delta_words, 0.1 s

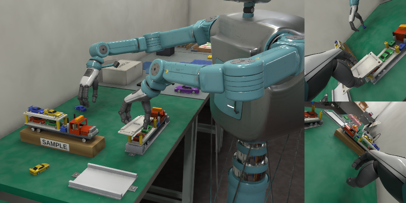R -257 507 1322, 1 100 0, -46 0 -89, 38, tips 16 21 124, 23 74 125, 7 74 125. L -50 474 1038, 0 100 -1, 89 0 -45, 47, tips 15 -16 124, 24 -77 125, 6 -77 125. Base. Camera 589, 0 36 93, 100 -1 0

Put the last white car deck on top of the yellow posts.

R left 36 down 14 away 54 cw 7 close 11t501510498i500495499m500496499 L right 12 down 3 away 52 ccw 4 close 14t502474495i499514498m500513497 B500500500
